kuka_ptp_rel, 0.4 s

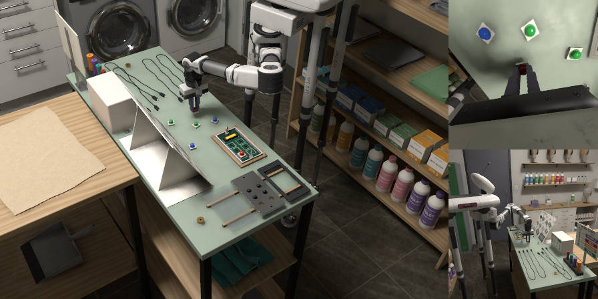R joints -40 105 91 136 80 78 16, 529 -160 47, -1 0 -100, 93 -37 -1, 14. Torso joints 625. Base. Camera 1744 911 1287, -59 -44 -68, -61 79 2

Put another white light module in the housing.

PTP_REL {A1 -17.58, A2 0.00, A3 -6.81, A4 3.30, A5 -4.19, A6 3.68, A7 12.41}
GRIP(0.3)
